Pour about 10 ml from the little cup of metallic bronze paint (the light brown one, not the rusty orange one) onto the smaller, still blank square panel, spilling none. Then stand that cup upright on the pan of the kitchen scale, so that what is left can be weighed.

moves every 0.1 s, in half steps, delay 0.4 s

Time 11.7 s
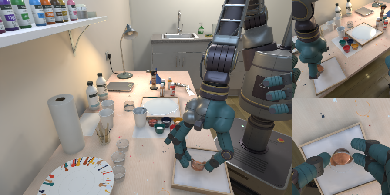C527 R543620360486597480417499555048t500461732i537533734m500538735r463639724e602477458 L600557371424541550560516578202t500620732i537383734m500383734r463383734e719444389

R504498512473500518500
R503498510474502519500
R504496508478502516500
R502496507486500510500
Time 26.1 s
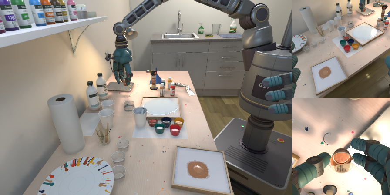C527 R456616545500600499447501585048t500461732i537533734m500538735r463639724e556475549 L600557372423541549559516579202t500620732i537383734m500383734r463383734e719443389

R466528543
R481530523
R493526508503502503500
R500516500
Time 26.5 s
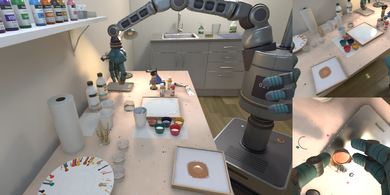C527 R445620560500600499450501586048t500461732i537533734m500538735r463639724e551493556 L600557372423541549559516579202t500620732i537383734m500383734r463383734e720443389

R503506499
hold
hold
R503496499499500502500
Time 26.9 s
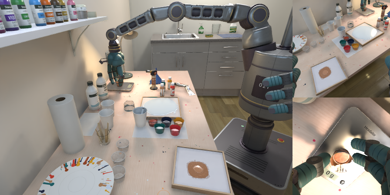C527 R441627565500600499451500587048t500461732i537533734m500538735r463639724e549508558 L600557372423541549559516579202t500620732i537383734m500383734r463383734e720444389

hold
hold
hold
hold
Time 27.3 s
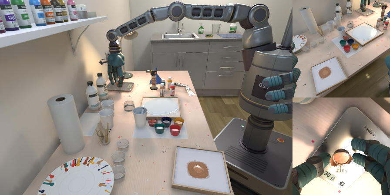C527 R441628565499600500451500587048t500461732i537533734m500538735r463639724e549507558 L600557372423541550559516579202t500620732i537383734m500383734r463383734e719444389

R505494498
R506494496
R506494496
hold
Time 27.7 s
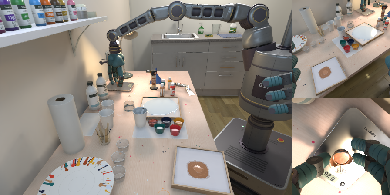C527 R441628565499600500451500587048t500461732i537533734m500538735r463639724e549507558 L600557371423541550559516579202t500620732i537383734m500383734r463383734e719444389

hold
hold
Rt500501500m500497499
Rt500500499m500499500
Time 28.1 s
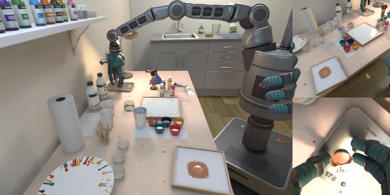C527 R441628564499600500451500587048t500461732i537533734m500538735r463639724e549506558 L600557371423541550559516579202t500620732i537383734m500383734r463383734e719444389

Rt500499500i500501500m500501500
Rt500498500i500502500m500502500
Rt500498500i500503500m500503500
Rt500497500i500504500m500503500
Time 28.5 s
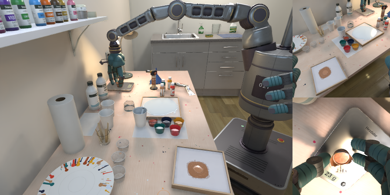C527 R441628564499600500451500587048t500461732i537533734m500538735r463639724e549505558 L600557372423541550559516579202t500620732i537383734m500383734r463383734e719444389

Rt500491500i500510500m500508500r500510494
Rt500490500i500512500m500509499r500516489
Rr500518488
Rr500515489
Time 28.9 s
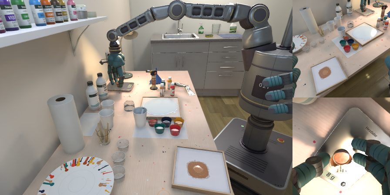C527 R441628564499600500451500587052t500459732i537536734m500540735r463639724e549505558 L600557372423541550559516579202t500620732i537383734m500383734r463383734e719444389

Ri500502500m500501500r500510492
hold
hold
Rr500502498
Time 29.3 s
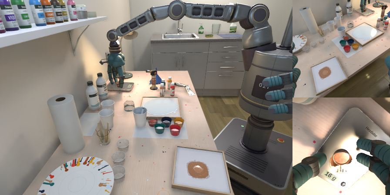C527 R441628564499600500451500587070t500450732i537547734m500549734r463656713e549505558 L600557372423541550559516579202t500620732i537383734m500383734r463383734e719444389

Rr500501499
hold
R504492501
R506484502
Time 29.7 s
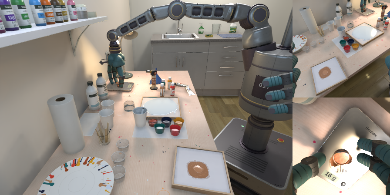C527 R441628564499600500451500587072t500449732i537548734m500549734r463663707e549505558 L600557372423541550559516579202t500620732i537383734m500383734r463383734e719444389

R509472503
R514460503
R523452500
R540450495
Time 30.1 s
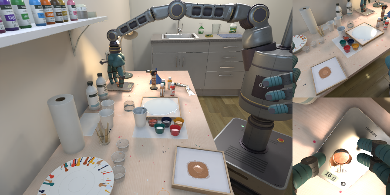C527 R441627564499600500451500587072t500449732i537548734m500549734r463664707e549505558 L600557372423541550559516579202t500620732i537383734m500383734r463383734e719444389

R555452489
R565456484
R563460484499500497500
R556466486
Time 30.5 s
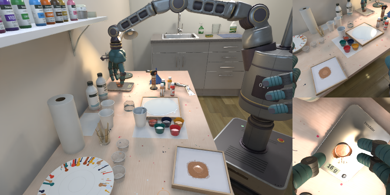C527 R444620564498600500451499587072t500449732i537548734m500549734r463664707e551495558 L600557372423541550559516579202t500620732i537383734m500383734r463383734e719444389

R542472489
R529480491
R515488494e499504504
hold
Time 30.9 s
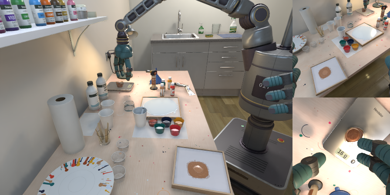C527 R457612561497600499451499587072t500449732i537548734m500549734r463664707e558473558 L600557371423540550560516579202t500620732i537383734m500383734r463383734e719444389

hold
R502494501
hold
R504496499
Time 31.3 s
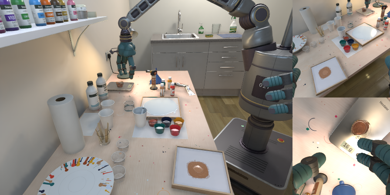C527 R462609559498600499451500587072t500449732i537548734m500549734r463664707e561466558 L600557371423541550559516579202t500620732i537383734m500383734r463383734e719444389

hold
hold
hold
hold
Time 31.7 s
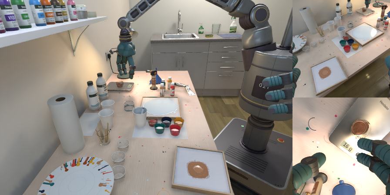C527 R462609560499600499451500587072t500449732i537548734m500549734r463664707e561466558 L600557372423541550559516579202t500620732i537383734m500383734r463383734e719444389

hold
hold
hold
hold
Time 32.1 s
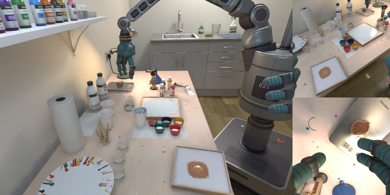C527 R462609560499600499451500587072t500449732i537548734m500549734r463664707e561467558 L600557372423541550559516579202t500620732i537383734m500383734r463383734e719444389

hold
hold
hold
hold
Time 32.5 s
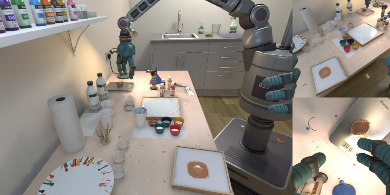C527 R462609560499600499451500587072t500449732i537548734m500549734r463664707e561467558 L600557372423541550559516579202t500620732i537383734m500383734r463383734e719444389

hold
hold
hold
hold
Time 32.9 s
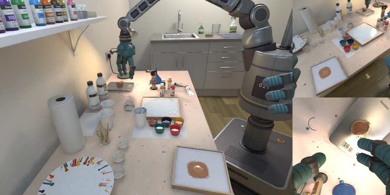C527 R462609560499600499451500587072t500449732i537548734m500549734r463664707e561467558 L600557372423541550559516579202t500620732i537383734m500383734r463383734e719444389

done
